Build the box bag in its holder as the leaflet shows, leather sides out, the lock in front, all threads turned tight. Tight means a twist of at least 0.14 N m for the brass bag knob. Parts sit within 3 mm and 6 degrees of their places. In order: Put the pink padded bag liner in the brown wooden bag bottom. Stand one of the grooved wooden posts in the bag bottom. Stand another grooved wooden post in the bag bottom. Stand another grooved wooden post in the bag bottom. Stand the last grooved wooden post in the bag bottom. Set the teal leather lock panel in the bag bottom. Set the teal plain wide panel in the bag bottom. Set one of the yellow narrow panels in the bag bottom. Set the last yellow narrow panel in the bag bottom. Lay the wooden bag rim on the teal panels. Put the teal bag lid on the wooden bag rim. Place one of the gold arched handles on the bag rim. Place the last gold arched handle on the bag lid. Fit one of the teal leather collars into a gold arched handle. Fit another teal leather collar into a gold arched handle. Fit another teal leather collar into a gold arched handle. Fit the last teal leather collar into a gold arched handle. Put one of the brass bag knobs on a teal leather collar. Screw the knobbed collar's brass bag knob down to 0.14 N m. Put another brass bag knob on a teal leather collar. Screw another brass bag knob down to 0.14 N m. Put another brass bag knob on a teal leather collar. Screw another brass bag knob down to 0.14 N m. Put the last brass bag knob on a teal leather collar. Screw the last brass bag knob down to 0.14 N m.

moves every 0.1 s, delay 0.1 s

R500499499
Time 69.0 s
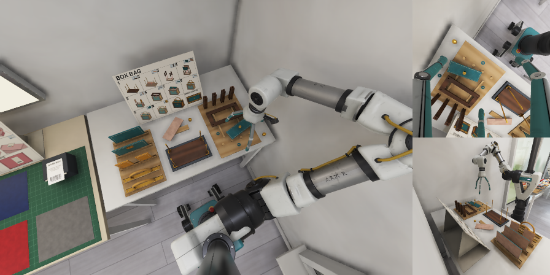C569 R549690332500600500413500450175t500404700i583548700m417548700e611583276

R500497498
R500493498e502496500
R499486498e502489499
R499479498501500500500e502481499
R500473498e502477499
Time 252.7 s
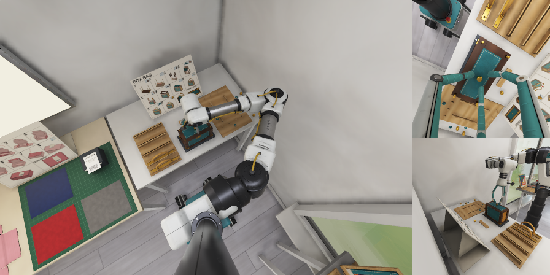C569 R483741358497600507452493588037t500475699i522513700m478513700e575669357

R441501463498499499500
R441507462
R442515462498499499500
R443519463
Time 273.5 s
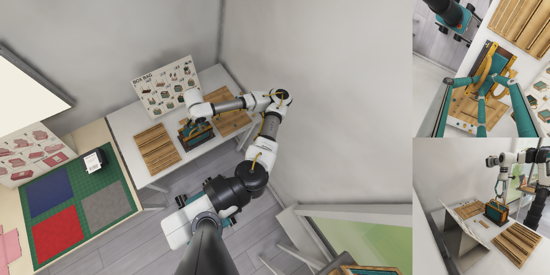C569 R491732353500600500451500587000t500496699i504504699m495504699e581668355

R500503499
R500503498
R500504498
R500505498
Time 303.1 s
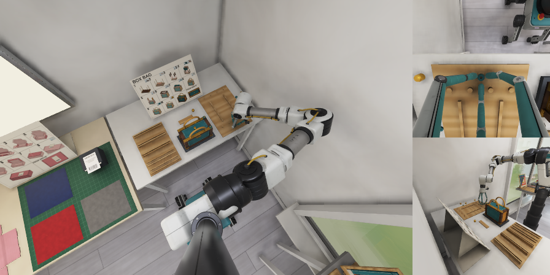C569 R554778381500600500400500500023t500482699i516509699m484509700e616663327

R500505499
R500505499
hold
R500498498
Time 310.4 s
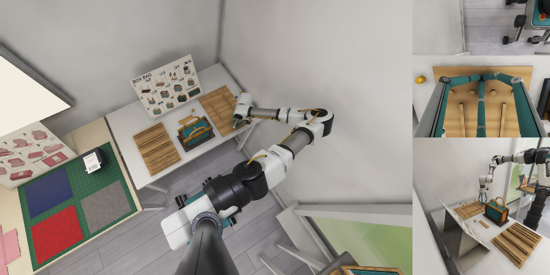C569 R556780381500600500400500500006t500492698i510505698m492505698e616663327

Ri493496498
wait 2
R500491498
R499480498
R492465496
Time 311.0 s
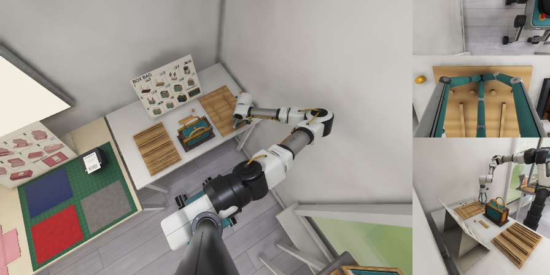C569 R556779381500600500400500500006t500492698i509505699m492505698e616663327

R483455492
R470452486
R461454481500500500500
R454456479
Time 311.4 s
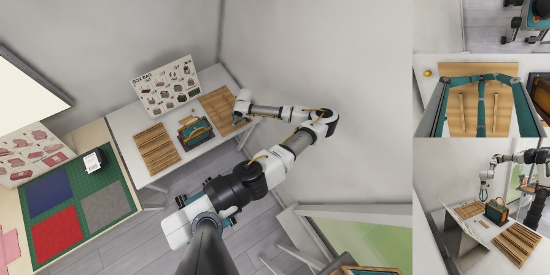C569 R551767379500600500400500500006t500492698i509505699m492505698e617659325

R452458477
R451458478
R450458477
R450458477
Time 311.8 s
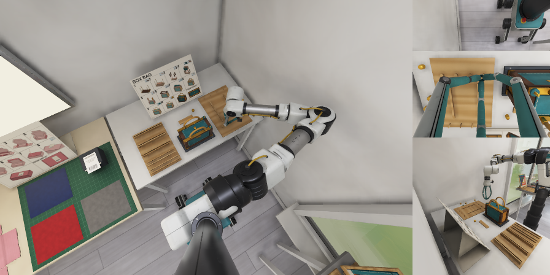C569 R536753372500600501400500500006t500492698i509505699m492505698e615661329

R450458477
R451458477e473507526
R451458478e470505528
R451458477
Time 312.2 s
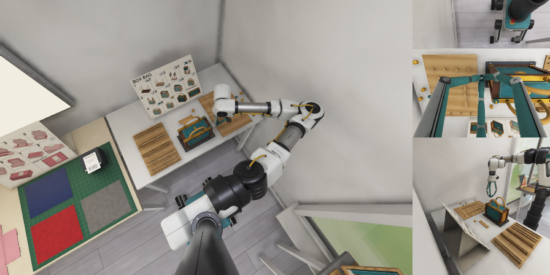C569 R520739365500600501400500500006t500492698i509505699m492505698e607665337

R450460477
R448465476
R445473474
R442484473
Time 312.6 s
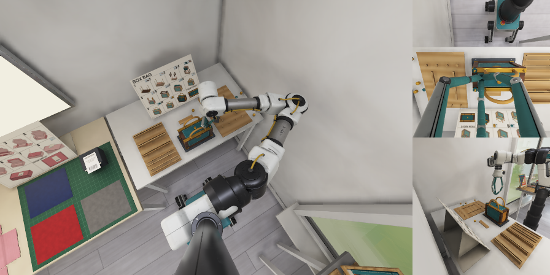C569 R503726358500600501400500500006t500492698i509505699m492505698e593667348

R441496472
R444512474
R450526477
R460536481500500501500
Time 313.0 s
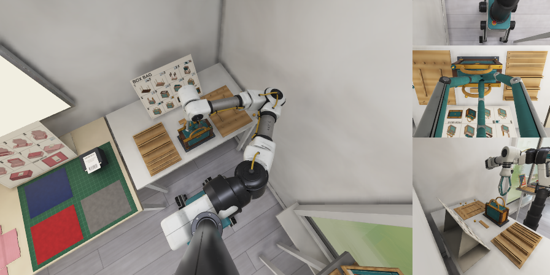C569 R485724350500600500400500500006t500492698i509505699m492505698e573671358

R470539485e478523500
R479535489e487519498
R485528492
R491517494
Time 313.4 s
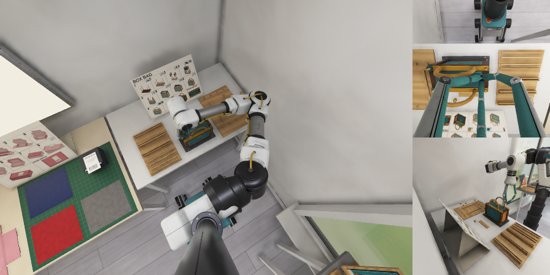C569 R473736345500600500400500500006t500492698i509505699m492505698e562679359

hold
hold
hold
R500499499
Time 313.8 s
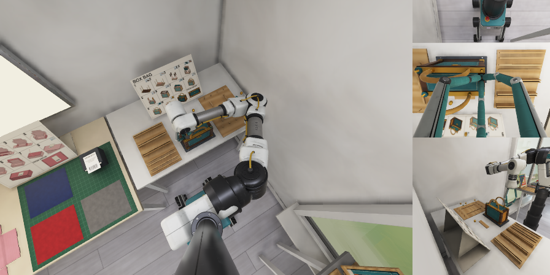C569 R471740344500600500400500500006t500492698i509505699m492505698e560681359

hold
R501499497
R504499492
R505501490
R504503491
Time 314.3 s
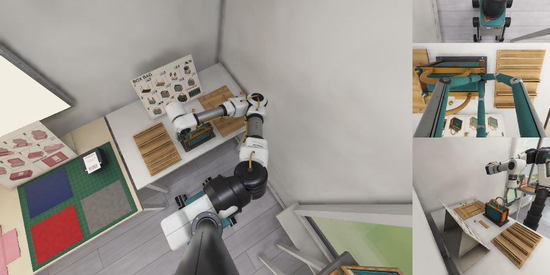C569 R472740343499600500400499500006t500492698i509505699m492505698e561681358

R502504493
R501503496
hold
hold
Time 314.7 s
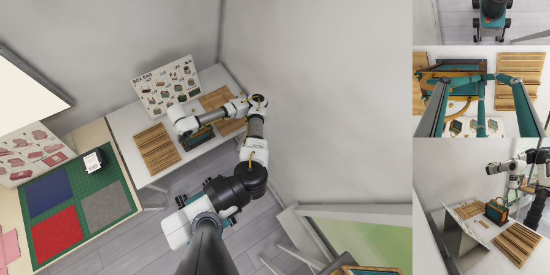C569 R473742341499600500400499500006t500492698i509505699m492505698e562682358

hold
R499499499
R499500499
R498501498
R499503498
R499504498
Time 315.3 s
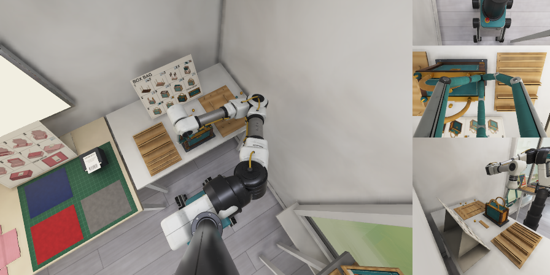C569 R473742341499600500400499500006t500492698i509505699m492505698e562683358

R500506499
R500506499
R500507498
R499506498
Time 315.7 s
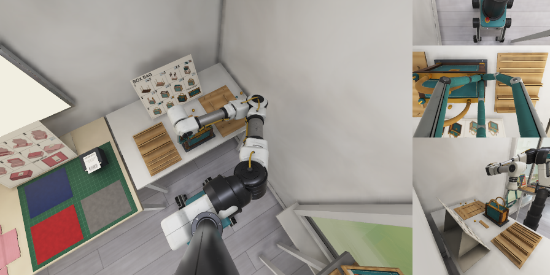C569 R473745341499600500400499500006t500492698i509505699m492505698e562684358

hold
hold
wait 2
Rt500504499i494497498m506496498
Rt500498500i499499499m501500500
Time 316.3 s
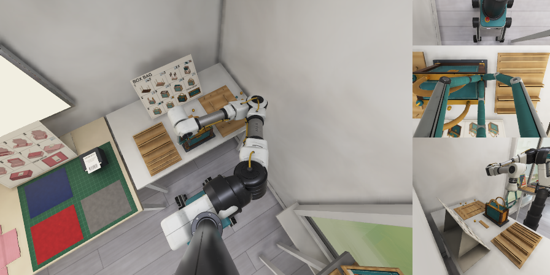C569 R473746341499600500400499500006t500492698i509505699m492505698e562684357

Rt500492501i504503500m495503501
Rt500491501i506504501m493505501
Rm493504501
hold
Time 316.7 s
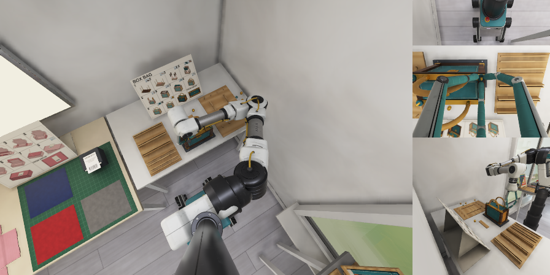C569 R473746341499600500400499500017t500485699i513508699m488507699e562685357

Rt500499500
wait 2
R500489499
R500479499
R500470499
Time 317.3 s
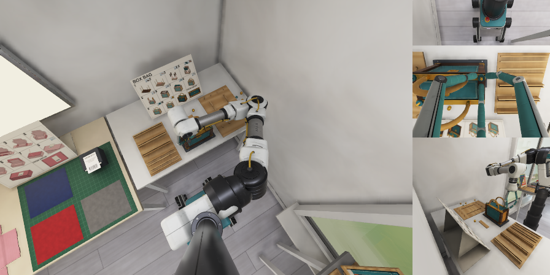C569 R473746341499600500400499500023t500482699i515509700m485509699e562684357

R500470498
R499477499
hold
R499495498
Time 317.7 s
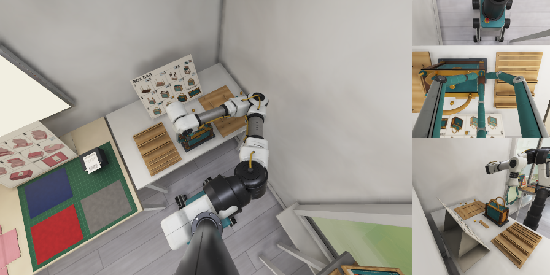C569 R473737341499600500400499500023t500482699i515509700m485509699e561680359

hold
hold
B504500500
B513500500
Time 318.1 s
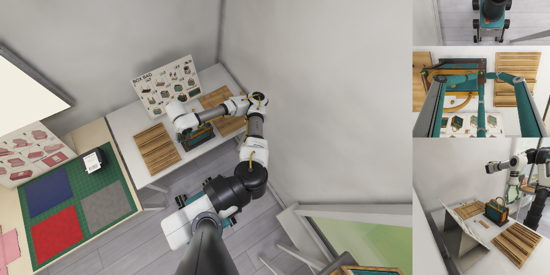C569 R473736341499600500400499500023t500482699i515509700m485509699e561680359

B521500500
B519500500
hold
hold
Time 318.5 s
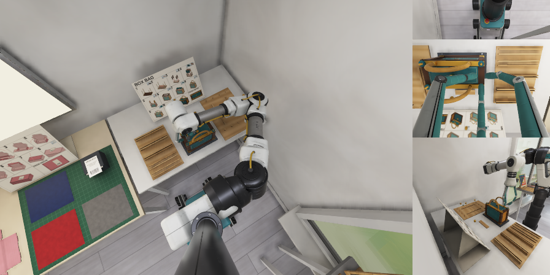C569 R473736340500600500400500500023t500482699i515509700m485509699e562680357

hold
hold
hold
R506491506i499499500m501499500
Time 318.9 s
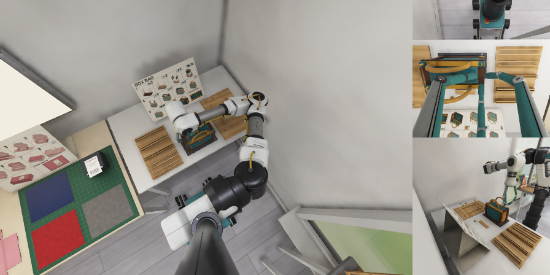C569 R473736341499600500400499500023t500482699i515509700m485509699e561680359

R515481513t500505499i494496498m506496498
R526472525499500499500t500502500i498499500m502499500
R534470533498500499500t500502499i497498499m503498499
R540473540498500498500t500499501i502501501m498501501
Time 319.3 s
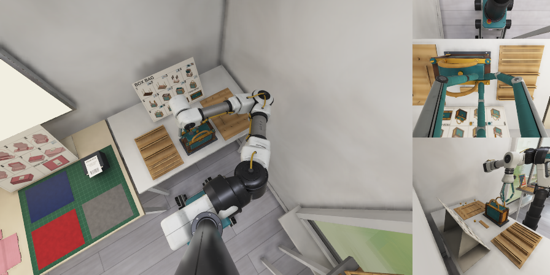C569 R478730346500600500400500500016t500485699i512507699m488507699e565676359

R543481544498500499500
R545495545498500498500
R545508545498500498500
R544518544498500498500
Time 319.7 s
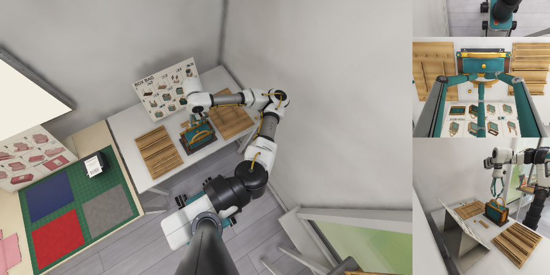C569 R492725361501600497400501500018t500484700i513507699m487508699e579670355

R543524544498500498500
R543527543
R543528543499500499500
R543528542499500499500
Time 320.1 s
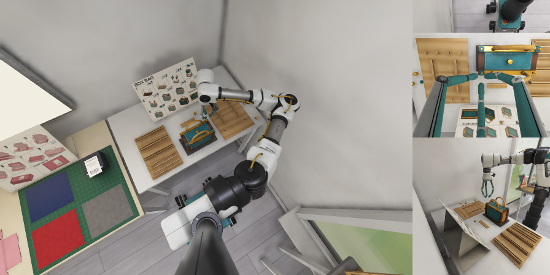C569 R507733375503600494400503500018t500484700i513507699m487508699e589670350

R543528543499500498500
R543528543499500498500e511499492
R543528543499500498500e507499495
R543528543499500499500
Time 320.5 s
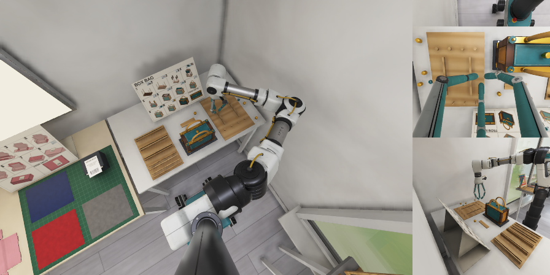C569 R521743390504600491400504500018t500484700i513507699m487508699e595670346

R543528542499500499500
R543528543499500499500
R543528542499500498500
R543528543499500498500
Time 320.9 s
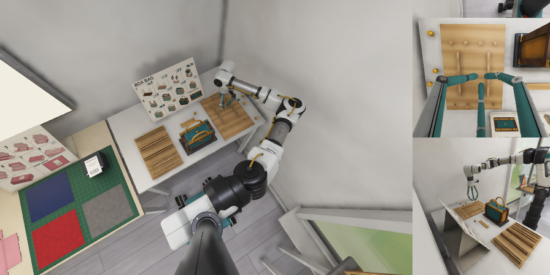C569 R536753405505599489400505500018t500484700i513507699m487508699e595671345

R542528542499500498500
R542528542499500498500
R542527541499500498500
R539525539
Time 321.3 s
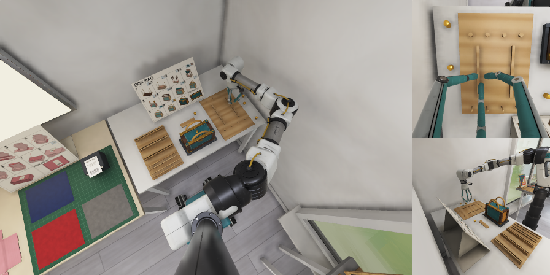C569 R550763419507599486400507500018t500484700i513507699m487508699e590675348

R535522535500500498500
R528517528
R522513521
R513507512501500499500
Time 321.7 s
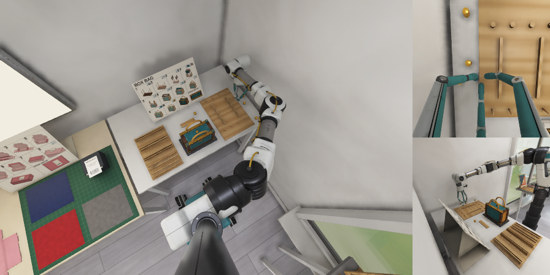C569 R562771430508598484400508500018t500484700i513507699m487508699e579679352

R506502505
hold
hold
hold
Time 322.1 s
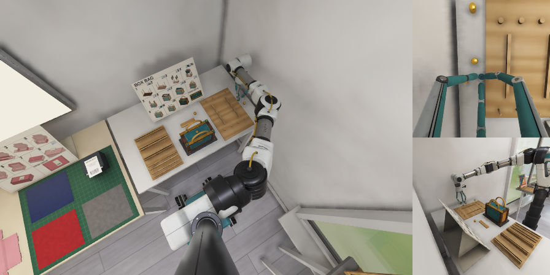C569 R564772433509598485400509500018t500484700i513507699m487508699e574680354

hold
hold
hold
R499497497
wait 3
R500506496t500504500i498499500m502499500
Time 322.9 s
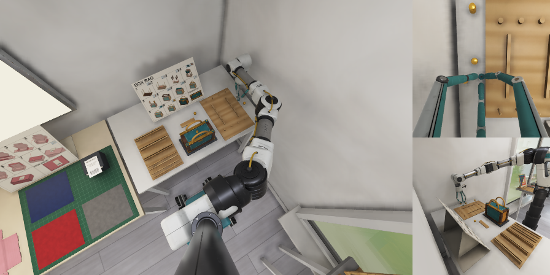C569 R564772433509598485400509500018t500484700i513507699m487508699e574680354

R501514494499500500500t500506500i496498500m504498500
R501518494t500506500i496498500m504498500
R500516496t500506500i496498500m504498500
R499509497t500506500i496498500m504498500e490503503
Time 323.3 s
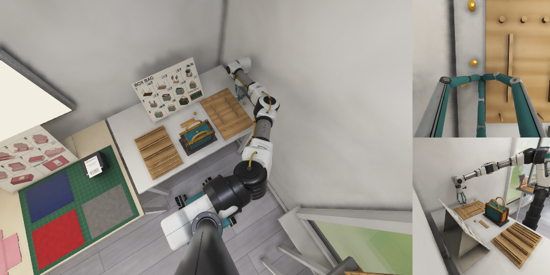C569 R565777432509598484400509500008t500491700i509505699m490506699e573682354

Rt500506500i496497500m504498500e494501503
Ri496497500m504497500
Ri495497500m504497500
Rt500505498i496497498m504497498
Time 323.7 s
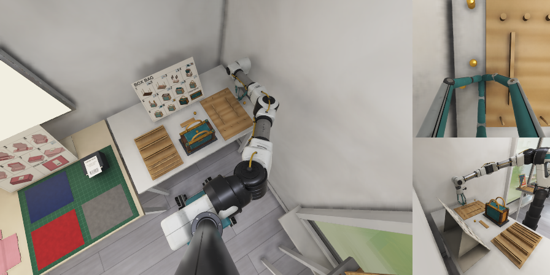C569 R565778432509598484400509500000t500495701i506504700m494504700e572681354

Rt500506497i493496497m506496497
hold
Rt500506498
R499500497m506496498
R499502497
R499504497
R500505498
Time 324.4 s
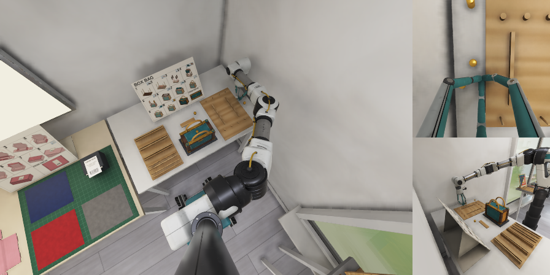C569 R565778432509598484400509500000t500496700i505504700m495504700e572681354

R500505498
R500498497
R500497497t500508497i491494496m508494497
Rt500510496i489493495m510493496
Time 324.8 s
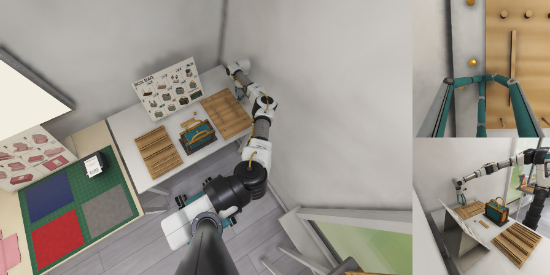C569 R565780432509598484400509500000t500496700i505504700m495504699e571682355

hold
hold
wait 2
R501498499
R505499501t500505498i494496498m505496498
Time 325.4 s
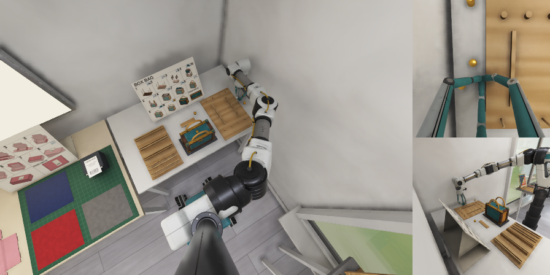C569 R565780432509598484400509500000t500496700i505504700m495504700e571682354

R505499502m505497498
R504499500t500505498i494496497
hold
Rt500505498
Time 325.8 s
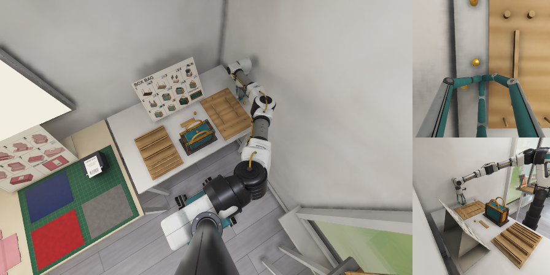C569 R566780433509598484400509500000t500496700i505504700m495504699e569682355

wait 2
Ri494497498
Rm504497498
R499498497
R499493497502497501500t500501499i497498498m501499499
R500486496504494502500t500493499i504502499m495503500
R501481496507489504500t500486500i510505500m490506500
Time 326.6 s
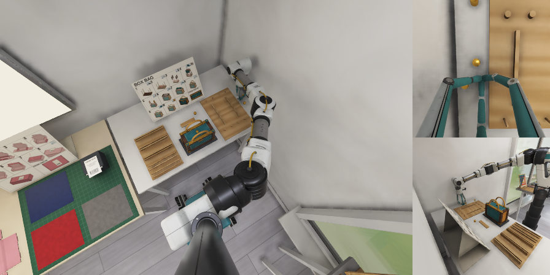C569 R566779433509598484400509499000t500496700i505504700m495504699e570682355

R501479495508486506500t500487500i510506500m490505500
R499483497509483507500
R498488498509483508500i502501500
R498492500507487506500
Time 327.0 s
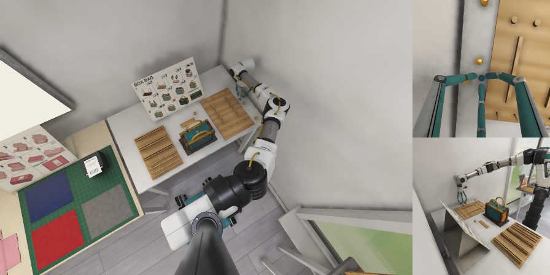C569 R566774433505600494401504485024t500481699i515510699m484510699e584679350

Rt500501500
Rm501499500
Ri500499500
R499498498
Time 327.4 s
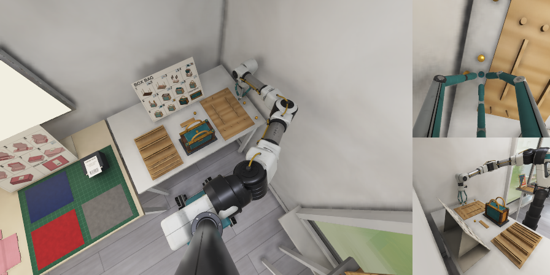C569 R565773434500600500403500474024t500482699i516510699m484510699e590677347

hold
R500499498500497500500
R500500498500490500500
R499502499500483500500
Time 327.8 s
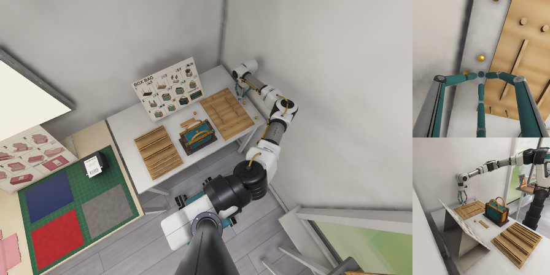C569 R565773434500600500404500473023t500482699i516509699m485509699e590677347

R499505499500479501500
R499509499500481501500
R499514499
R499515498
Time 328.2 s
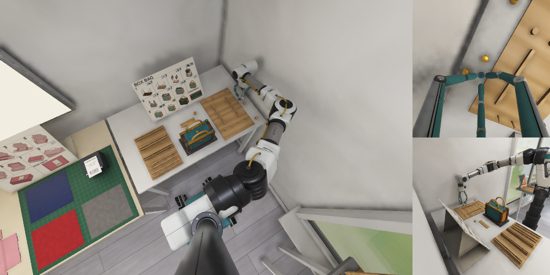C569 R565775434499600500412499453023t500482699i516509699m485509699e589678347

R499510498
R499504498
hold
hold
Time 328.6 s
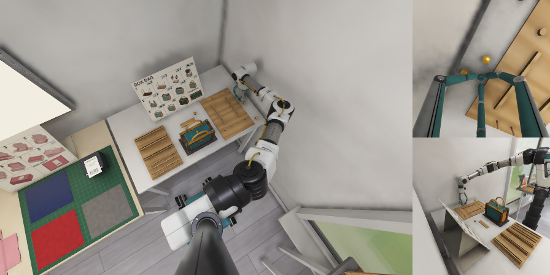C569 R565779434499600500413499451023t500482699i516509699m485509699e588680347

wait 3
R500500498
R500502498
R500504498
R499505498
R499504498
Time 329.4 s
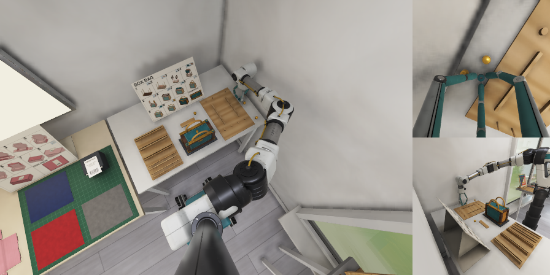C569 R565780434499600500413499451023t500482699i516509699m485509699e587680347

hold
R500498498i498500500m501499500
Rt500505499i493497498m506496498
Rt500507498i490495497m509495497
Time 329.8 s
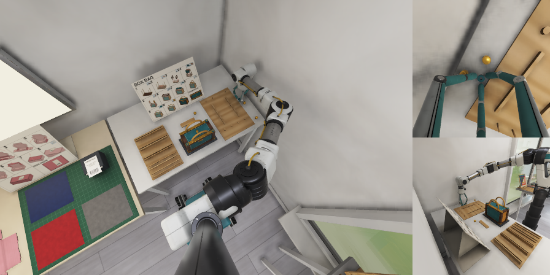C569 R565781434499600500413499451023t500482699i516509699m485509699e587681348

Rt500506498
Rt500504499i496497499
hold
Rt500498501i501500501m500500501
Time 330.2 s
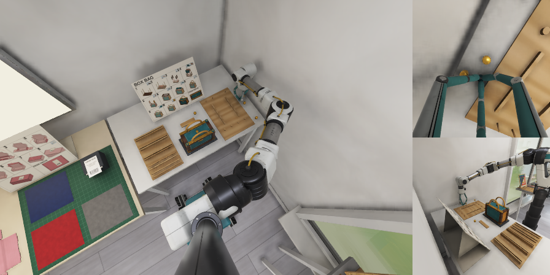C569 R565781434499600500413499451007t500489697i508505697m492505697e587681348

Rt500500501i498498500m503498500
Rt500501500i497498499m504498499
Rt500503500i495498499m505497499
hold
hold
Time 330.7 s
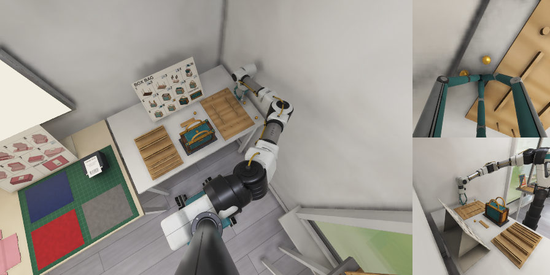C569 R565781434499600500413499451006t500490698i508504698m492505698e587681348

Rt500503499i495497498m505497498
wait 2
R499493498
R499484498
R492478493501501500500
R482477485501503500500
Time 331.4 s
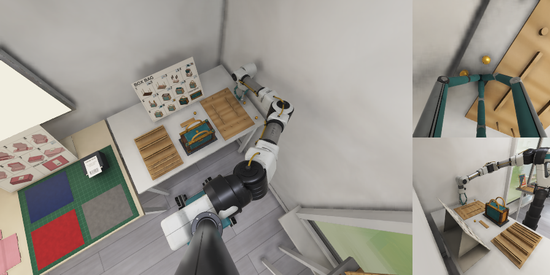C569 R565779434499600500413499451006t500490698i508504698m492505698e588680347

R470477475500505500500
R459475467500507500500
R453470463499507500500
R450468460499507500500
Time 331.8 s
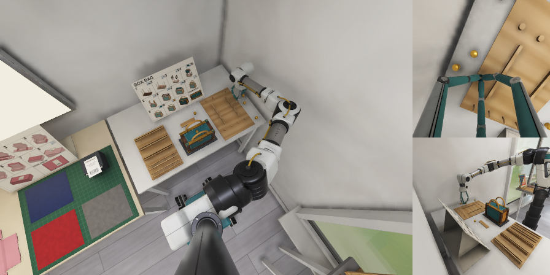C569 R557772428499600501411500455006t500490698i508504698m492505698e593677345

R450466460499507500500
R450466460499507500500
R450466460500506500500e501492502
R450466460500506500500
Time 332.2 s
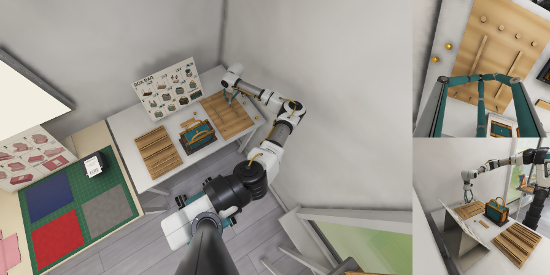C569 R541761416500600501407500462006t500490698i508504698m492505698e597674343

R450466460499506500500
R450466460499507500500
R450467460499507500500
R450467461499507500500
